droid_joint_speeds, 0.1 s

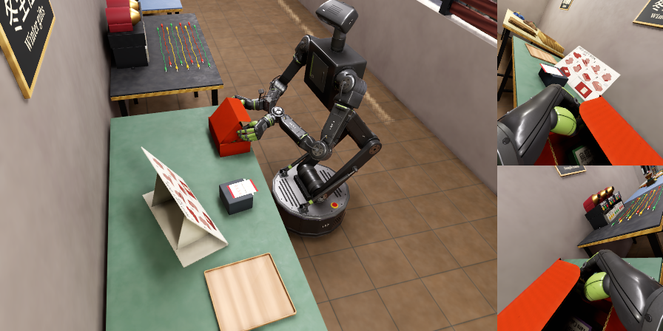R joints 22 17 -54 108 -52 -84 147, 538 -109 123, 94 23 -26, 27 -95 16, 0, tips 17 39 124, 21 55 127, 4 52 125, -12 49 121, -27 49 110. L joints 31 21 -63 109 -45 -94 153, 534 109 129, 94 -22 -26, -26 -96 -12, 0, tips 16 -38 124, 22 -54 127, 4 -50 125, -12 -48 121, -27 -49 109. Torso joints 381. Base. Camera 952 1419 1198, -25 -69 -68, -95 31 3

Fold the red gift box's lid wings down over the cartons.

[-0.01, 0.00, 0.00, -0.01, -0.04, 0.03, 0.07, 1.00, 0.000, 0.000, 0.000, 0.000, 0.000, 0.000, 0.000, 0.000, 0.000, 0.000, 0.000, 0.000, 0.000, 0.000, 0.000, -0.02, 0.01, 0.01, 0.03, -0.01, 0.03, 0.06, 1.00, 0.000, 0.000, 0.000, 0.000, 0.000, 0.000, 0.000, 0.000, 0.000, 0.000, 0.000, 0.000, 0.000, 0.000, 0.000, 0.000, 0.000, 0.000, 0.00]
